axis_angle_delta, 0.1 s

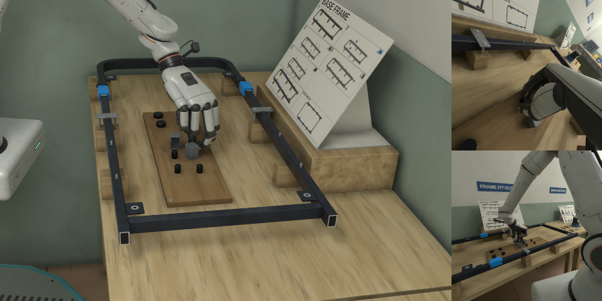R 590 156 40, 2 -3 -100, 70 -71 4, 20, tips 21 46 177, 33 87 178, 9 88 178, -14 57 94, -31 55 85. Base. Camera 671 -1317 764, 0 89 -45, 100 3 6

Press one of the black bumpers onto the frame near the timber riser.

position: 0.0 0.0 -0.1; gripper: 2.0; thumb: 0.0 -0.1 0.0; index: 0.0 0.0 0.0; middle: 0.0 0.0 0.0; ring: 0.0 0.1 0.0; little: 0.0 0.0 0.0
base: 0.0 0.0 0.0
